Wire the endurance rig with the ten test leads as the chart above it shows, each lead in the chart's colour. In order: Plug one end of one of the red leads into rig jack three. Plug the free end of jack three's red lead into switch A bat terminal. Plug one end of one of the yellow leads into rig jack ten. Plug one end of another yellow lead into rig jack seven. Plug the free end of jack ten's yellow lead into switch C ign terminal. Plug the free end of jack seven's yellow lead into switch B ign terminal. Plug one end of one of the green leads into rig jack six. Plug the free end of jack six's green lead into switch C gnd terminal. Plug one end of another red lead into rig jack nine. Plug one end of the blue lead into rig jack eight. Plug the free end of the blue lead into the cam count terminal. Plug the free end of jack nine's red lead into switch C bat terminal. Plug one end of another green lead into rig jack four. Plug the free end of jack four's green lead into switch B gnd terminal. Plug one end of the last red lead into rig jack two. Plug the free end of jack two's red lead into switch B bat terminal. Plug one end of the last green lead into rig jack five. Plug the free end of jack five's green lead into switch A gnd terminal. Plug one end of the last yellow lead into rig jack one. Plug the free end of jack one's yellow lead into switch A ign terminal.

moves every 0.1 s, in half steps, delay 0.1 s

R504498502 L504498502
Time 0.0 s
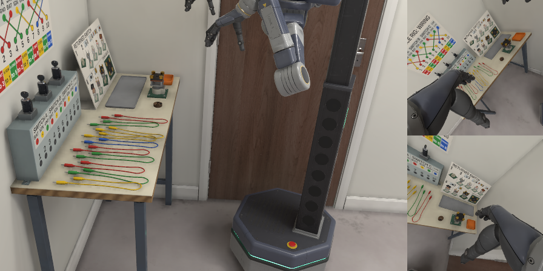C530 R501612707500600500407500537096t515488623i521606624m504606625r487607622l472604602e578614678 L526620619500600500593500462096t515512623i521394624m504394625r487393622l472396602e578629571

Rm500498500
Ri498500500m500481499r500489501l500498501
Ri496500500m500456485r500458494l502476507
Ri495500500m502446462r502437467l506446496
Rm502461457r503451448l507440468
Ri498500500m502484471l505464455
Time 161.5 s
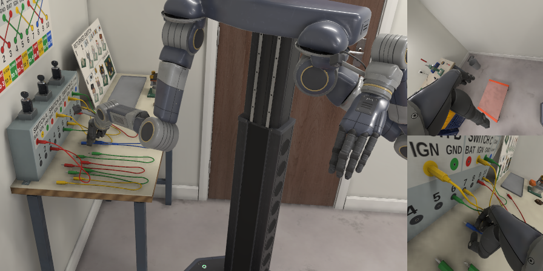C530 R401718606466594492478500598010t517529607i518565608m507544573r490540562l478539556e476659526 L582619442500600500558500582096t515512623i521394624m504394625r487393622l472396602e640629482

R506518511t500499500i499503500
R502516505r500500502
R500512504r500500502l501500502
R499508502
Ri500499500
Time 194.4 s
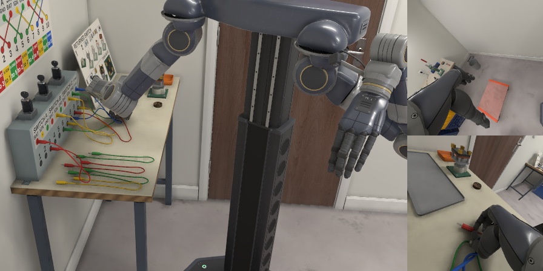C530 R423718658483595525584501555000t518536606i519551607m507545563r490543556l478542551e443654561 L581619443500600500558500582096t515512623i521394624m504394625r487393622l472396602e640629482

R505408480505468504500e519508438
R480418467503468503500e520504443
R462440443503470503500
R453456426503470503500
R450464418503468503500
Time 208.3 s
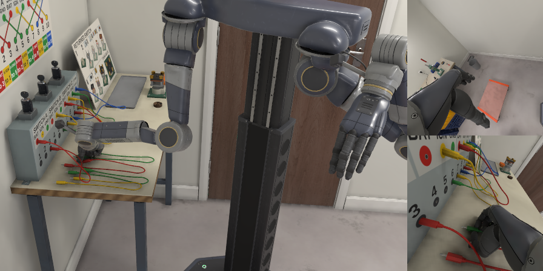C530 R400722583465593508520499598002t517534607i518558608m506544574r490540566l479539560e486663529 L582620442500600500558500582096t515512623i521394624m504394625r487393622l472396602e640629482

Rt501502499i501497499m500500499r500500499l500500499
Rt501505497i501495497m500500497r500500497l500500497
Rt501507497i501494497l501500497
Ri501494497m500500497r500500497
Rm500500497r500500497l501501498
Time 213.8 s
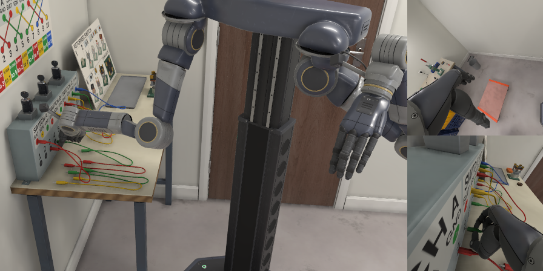C530 R381710589455589509519500598000t515535606i519556608m506545563r490543556l478542551e471659528 L582620442500600500558500582096t515512623i521394624m504394625r487393622l472396602e640629482

R490500502
hold
hold
hold
R498502504500500500500
hold
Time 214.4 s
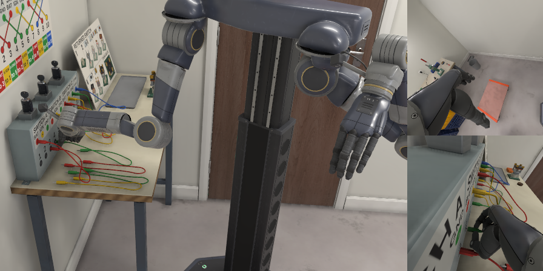C530 R381710589455589509519500598000t515535606i519556608m506545563r490543556l478542551e471659528 L582620442500600500558500582096t515512623i521394624m504394625r487393622l472396602e640629482

hold
hold
R501500503
hold
hold
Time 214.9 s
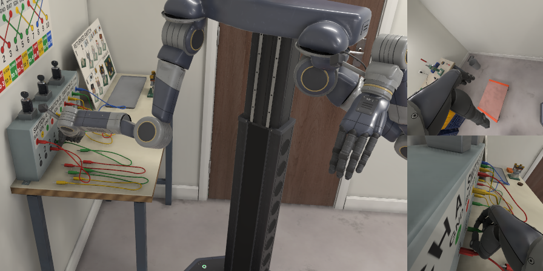C530 R381710589455589509519500598000t516535606i519556608m506545563r490543556l478542551e472660528 L582619442500600500558500582096t515512623i521394624m504394625r487393622l472396602e640629482

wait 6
R499500502t502508496i501493496
R495498502t500501499i500499499
R493498501t500499500i500501500
Rt501497501i500502500
Rt501496500i500503500
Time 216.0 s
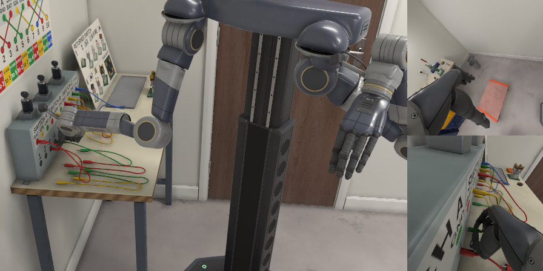C530 R380710589455589509519500598002t515534606i518557608m506545563r490543556l478542551e471659528 L582619442500600500558500582096t515512623i521394624m504394625r487393622l472396602e640629482

R499500502t500496501i500503500
Rt500496500
hold
R502502501500498500500t500496500
R505502498499492497500t499496501
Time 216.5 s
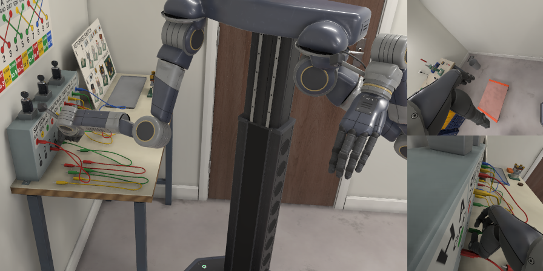C530 R380710589455589509519500598006t516532605i518560608m506545563r490543556l478542551e471659528 L581619442500600500558500582096t515512623i521394624m504394625r487393622l472396602e640629482

R512504499499488497500t499496501
R518506499500486496500t498496501
R521504498500486496500
R515502500500486496500
R510502502499488497500
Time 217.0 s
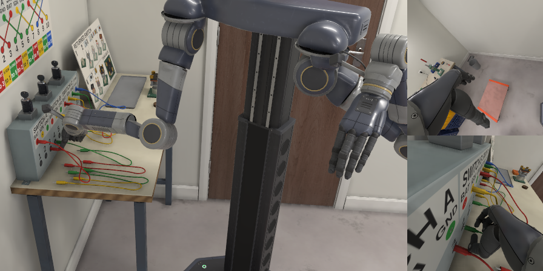C530 R384711588457590503507500600010t515528606i518561608m506545563r490543556l478542551e477662531 L582619442500600500558500582096t515512623i521394624m504394625r487393622l472396602e640629482

Rt500500501i500502500m500499502r500499502l500499501
Rt501502501m500499506r500498504l500498504
R501500503t501503500i499502500r500499503l501497504
Rt501503500m500500506r500499506l501499505
Rt501502500m500500506
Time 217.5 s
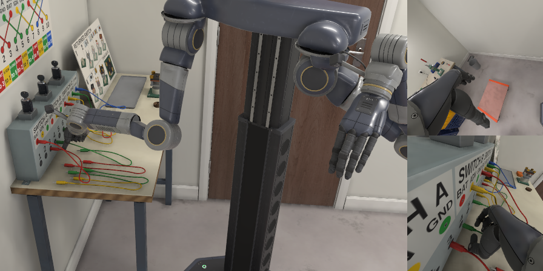C530 R384711588458591501503500600008t516530607i518563608m506544568r490541560l478539555e478663531 L581619442500600500558500582096t515512623i521394624m504394625r487393622l472396602e640629482

Rt501501500m500500502r500499504l500500503
R500500504m500500502r500500502
Rm500500502r500500502l500500502
R501500503
hold
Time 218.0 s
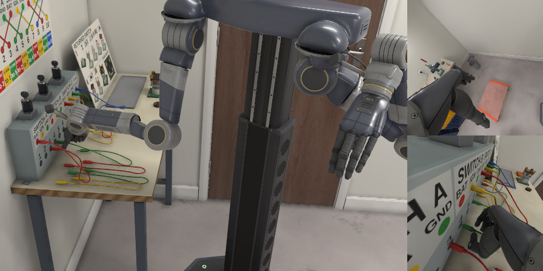C530 R384711589458591501503500600007t517531607i518563608m506543574r490540566l478539559e478663531 L581619442500600500558500582096t515512623i521394624m504394625r487393622l472396602e640629482

hold
Rt500502500i500497500
Rt500505500i500495500
Ri501495500
Ri501494500
Ri501494500
Rt500501500i500495500
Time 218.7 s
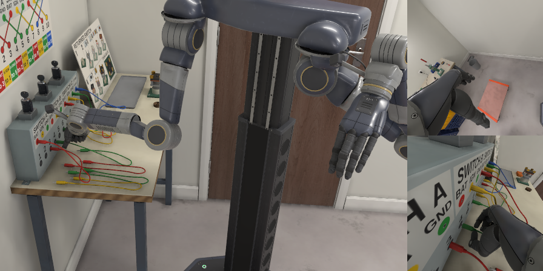C530 R384711589458591501504500600000t517536607i519557608m506543574r490540566l478539560e478663531 L581619442500600500558500582096t515512623i521394624m504394625r487393622l472396602e640629482

Rt500498499i500499499
Rt501501497i501497497l501500499
Rt501506496i501493495m500500497r500500497l501500497
Rt501508496i502491495
Rt501506498i501494497m500500497r500500497l501500497
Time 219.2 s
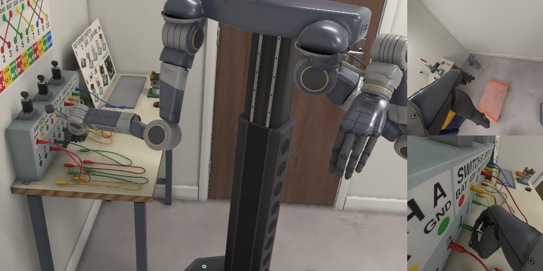C530 R384711589458591501504500600000t518536605i519553607m506543572r490540564l479539558e478663531 L581619442500600500558500582096t515512623i521394624m504394625r487393622l472396602e640629482

Rt500504499i500495498m500500497r500500497l501500498
Rt500505498i500494497m500500497l500500498
Rt500503499i501495498m500500497r500500497l500500498
Rt500505498i501494497m500500497l500500498
Rt500507497i501492496m500500497r500501497l500501498
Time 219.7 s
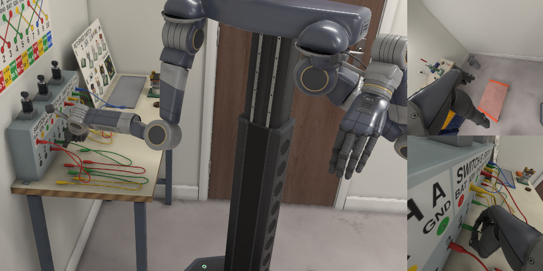C530 R385711589458591501504500600000t518537606i519553608m506544567r490540560l479539554e478663531 L582619442500600500558500582096t515512623i521394624m504394625r487393622l472396602e640629482

R497500501502506501500t501507497m500500497l500501498
R496500500501514503500
R492500498499520506500t501508496i502491495m500501498r499501498l500501499
R489500499501520507500t501510495i502490494
R485498500500512504500t502511495m500501499r500501499l500501499
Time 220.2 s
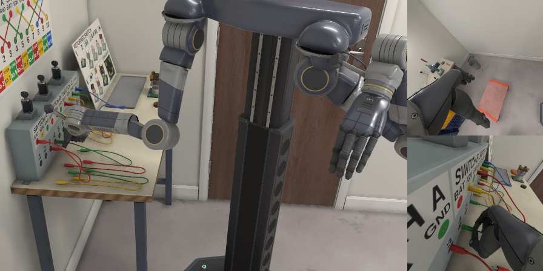C530 R384711589456589507515500599000t517537606i519553608m506544563r490541557l478541552e475661530 L582620442500600500558500582096t515512623i521394624m504394625r487393622l472396602e640629482

R481498498499504502500i502489493r500502499
R476500495
R471500496
R471498496
hold
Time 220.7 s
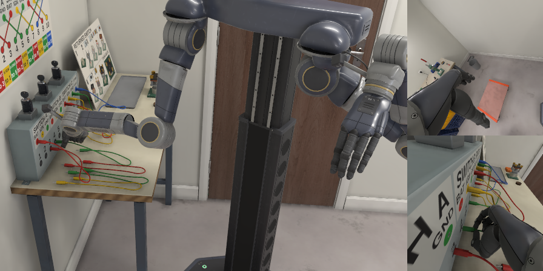C530 R383711590456589509520500598000t513538604i520553608m506545563r490543556l478542551e472660529 L582620442500600500558500582096t515512623i521394624m504394625r487393622l472396602e640629482

R487498494
R498498495
R501500498500498500500
hold
hold
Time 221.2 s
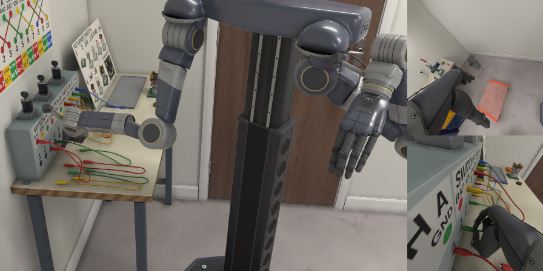C530 R383711589455589509519500598000t515538605i520553609m506545563r490543556l478542551e475661529 L581619442500600500558500582096t515512623i521394624m504394625r487393622l472396602e640629482

R498498499
hold
R497500497
R495500496
R491500496
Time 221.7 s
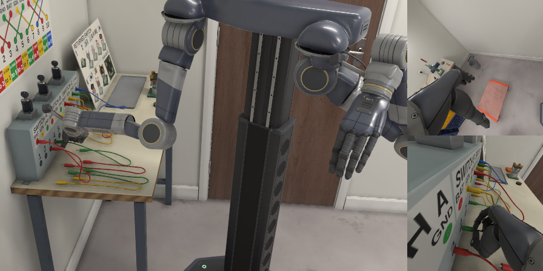C530 R383711589455589509519500598000t515538605i520553609m506545563r490543556l478542551e475661529 L581619442500600500558500582096t515512623i521394624m504394625r487393622l472396602e640629482

R486500496
R479498497
R473498496
R475500497
hold
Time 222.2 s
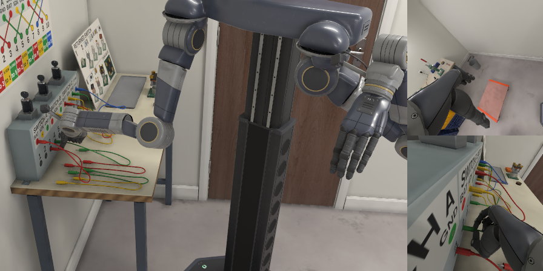C530 R382711589456589509520500598000t514538604i520554609m506545563r490543556l478542551e472660529 L582620442500600500558500582096t515512623i521394624m504394625r487393622l472396602e640629482

R491498496
R504500495e518502495
R508500497
hold
hold
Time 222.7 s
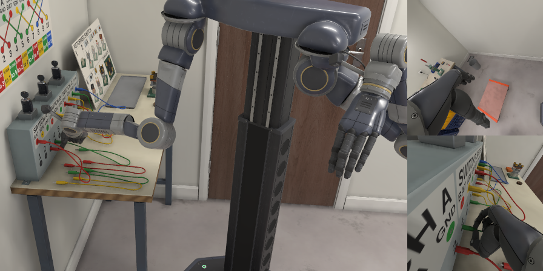C530 R383711588455589509519500598000t516538605i520554609m506545563r490543556l478542551e474660529 L581619442500600500558500582096t515512623i521394624m504394625r487393622l472396602e640629482

Rt502508496i501489493
R503498499i501488492
Rt502506497i501491494m500500502r500499502l500500501
Rt502500499i500500497m500499506r500496503l501497503
R500498500t501495501i498507499m500497508r500498508l501498505
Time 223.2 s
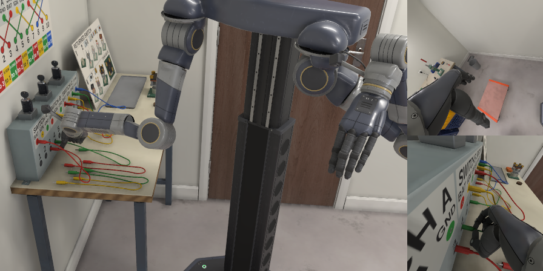C530 R383711588455589508519500598000t517538605i520554609m506545564r490542557l478541551e474660528 L581619442500600500558500582096t515512623i521394624m504394625r487393622l472396602e640629482

Rt501494501i498508499m500499508r500499505l501498507
Rt500494502i498507500m500500506r500500503
Rt500497501i499503500m500500502r500500502l500500503
R501502503m500501501r500500502
R504502502i500499500r500500502
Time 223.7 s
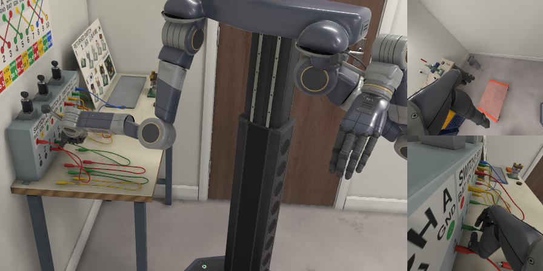C530 R383711588455589508519500598005t518532606i518563608m506543574r490540564l479539559e474660528 L582619442500600500558500582096t515512623i521394624m504394625r487393622l472396602e640629482

R508498502r500500502
R513494501
R520484500
R526474501
R519480502t500501500
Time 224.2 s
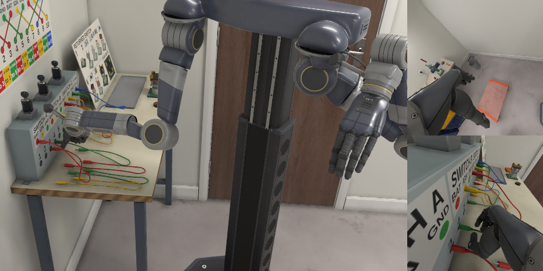C530 R386709588455589509519500598006t518532607i518562608m507544574r490540566l479539559e479661528 L581619442500600500558500582096t515512623i521394624m504394625r487393622l472396602e640629482

hold
hold
R499500502
R501498503t500502500i500497500
R514482504500498500500t500504500i501495500
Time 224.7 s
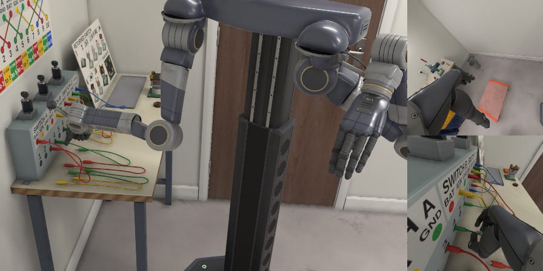C530 R388707588455589509519500598005t518533607i518562608m507544574r490540566l479539559e480661528 L581619442500600500558500582096t515512623i521394624m504394625r487393622l472396602e640629482

R529462504499494497500i501495500
R539450516500488496500t500503500i501495500
R542452528501486494500i500495500
R544498533499484493500t500502500i500495500e538512522
R540554532499482493500t500502500
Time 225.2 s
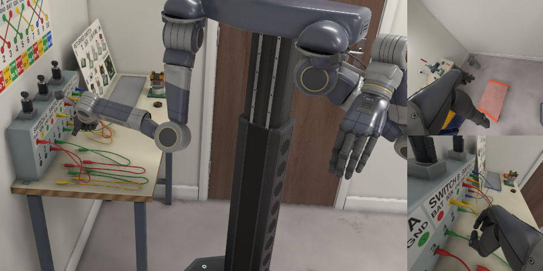C530 R397697592457590505510499600000t518537607i519554608m507544574r490540566l479539559e489664532 L582619442500600500558500582096t515512623i521394624m504394625r487393622l472396602e640629482

R524578524499484493500t500504500
R510576511499484493500t500504500
R503556503499484493500t500500499i500499499
R499534502501484494500t500502498i501496498m500500499r500500499
R499516502500490496500m500500497r500500497l500501498
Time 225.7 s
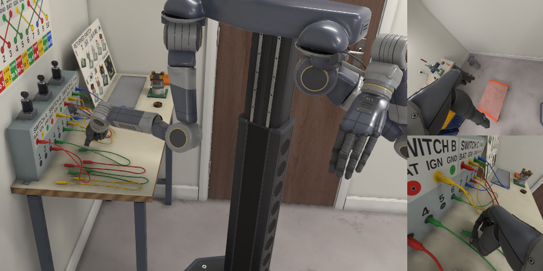C530 R402715595463593498494500600000t518539607i519552608m507544574r490540566l479539559e494666537 L581619442500600500558500582096t515512623i521394624m504394625r487393622l472396602e640629482

Rt501504498i501496498m500500497l501500497
Rt501505497i501495497m500500497r500500497l501500497
R501500503t501509495i501491495m500500497r500500497l500500498
R501502503t501511494i501490493m500500497l500500498
R502508501t501508495i501494495m500500499r500500499l500500499
